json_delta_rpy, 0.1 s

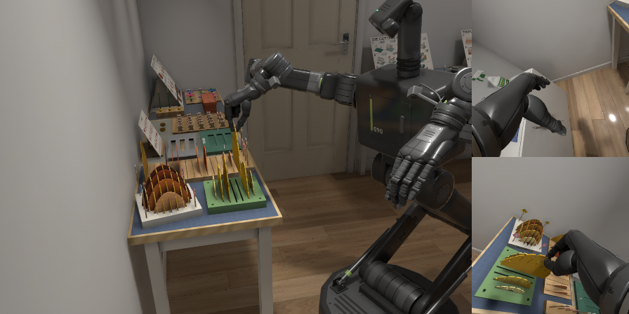R 501 -242 236, 17 -8 -98, 87 -45 18, 0, tips 15 39 124, 17 51 125, 6 45 63, -10 43 56, -22 42 51. L 384 302 231, 0 0 -100, -100 0 0, 96, tips 15 12 123, 21 -106 124, 4 -106 125, -13 -107 122, -28 -104 102. Base. Camera 1027 755 629, -43 -81 -40, -87 49 -5

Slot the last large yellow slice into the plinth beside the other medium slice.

{"right": {"position": {"x": 0.2, "y": 0.1, "z": -16.1}}}
